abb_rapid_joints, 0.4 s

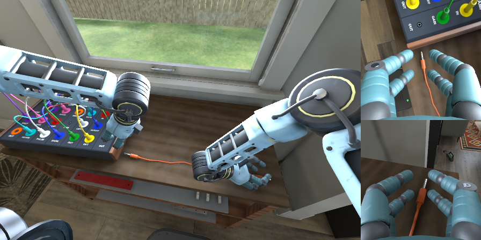R joints 106 -6 -143 107 -87 102 90, 376 -217 45, 22 -90 -37, -97 -24 0, 22, tips 19 -19 131, 19 19 131, -19 19 131, -19 -20 131. L joints 129 47 -124 133 -87 96 62, 370 251 155, 12 46 -88, 97 -25 0, 22, tips 19 19 131, 19 -19 131, -19 -19 131, -19 19 131. Torso joints 599. Base. Camera 131 15 538, 66 12 -75, 18 -98 0
T_ROB_R: MoveAbsJ [106.0,-6.0,-143.2,107.1,-87.4,101.8,89.7], vmax, fine, tool0;
T_ROB_R: g_MoveTo 22.0;
T_ROB_R: Set_thumb [18.6,-19.4,130.9];
T_ROB_R: Set_index [18.6,18.8,130.8];
T_ROB_R: Set_middle [-18.6,18.8,130.8];
T_ROB_R: Set_ring [-18.6,-19.5,130.9];
T_ROB_L: MoveAbsJ [128.8,47.3,-124.0,132.6,-86.8,95.6,61.7], vmax, fine, tool0;
T_ROB_L: g_MoveTo 22.1;
T_ROB_L: Set_thumb [19.0,19.0,131.4];
T_ROB_L: Set_index [18.6,-19.3,131.2];
T_ROB_L: Set_middle [-18.6,-19.4,131.3];
T_ROB_L: Set_ring [-18.6,19.1,131.0];
Set_torso [599.3];
Set_base [0.0,0.0,0.0];

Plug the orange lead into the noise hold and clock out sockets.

T_ROB_R: MoveAbsJ [102.2,-7.8,-145.9,103.8,-88.9,101.3,90.3], vmax, fine, tool0;
T_ROB_R: g_MoveTo 22.1;
T_ROB_R: Set_thumb [18.6,-19.0,130.8];
T_ROB_R: Set_index [18.6,18.1,130.9];
T_ROB_R: Set_middle [-18.6,18.6,131.2];
T_ROB_R: Set_ring [-18.6,-19.6,130.9];
T_ROB_L: Set_index [18.6,-18.9,131.1];
T_ROB_L: Set_middle [-18.6,-19.0,131.3];
T_ROB_L: Set_ring [-18.6,18.3,131.1];
